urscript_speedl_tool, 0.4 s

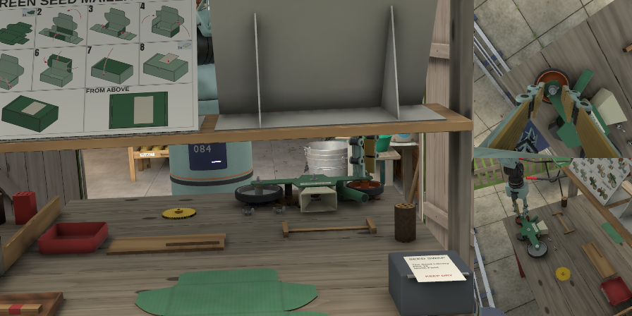R 318 421 1822, 0 100 0, -67 0 -75, 41. Camera 1363, -1 21 98, 100 5 0

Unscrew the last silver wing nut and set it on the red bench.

speedl(in_tool([0.000, 0.000, 0.001, 0.00, 0.00, -0.01]), a=5)
rq_move(253)
